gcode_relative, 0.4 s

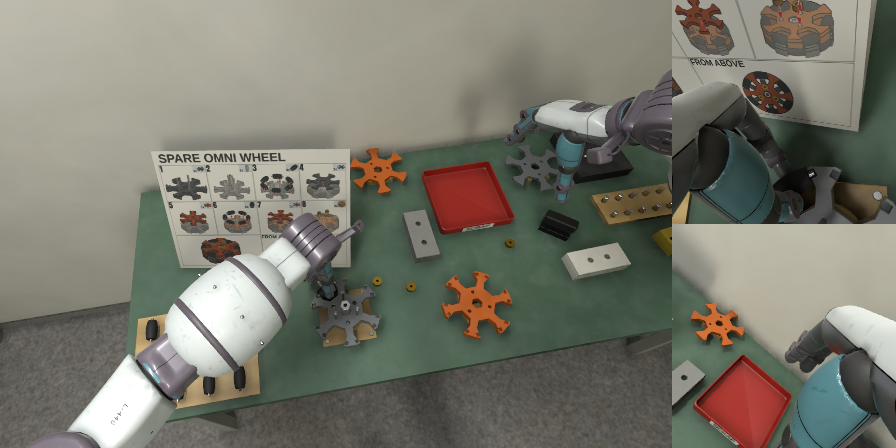R 704 -342 1104, 0 0 -100, 100 0 0, 119, tips 21 -14 152, 30 130 154, 6 130 155. L 734 78 836, -39 -13 -91, -86 -30 41, 8, tips 22 -38 153, 24 -76 155, 9 -56 78. Base. Camera 397 148 1687, 48 -16 -86, -36 -93 -3

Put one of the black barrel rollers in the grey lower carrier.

T2 G91 G1 X0.2 Y0.3 Z-2.7 A0.0 B0.0 C0.0 S0.0
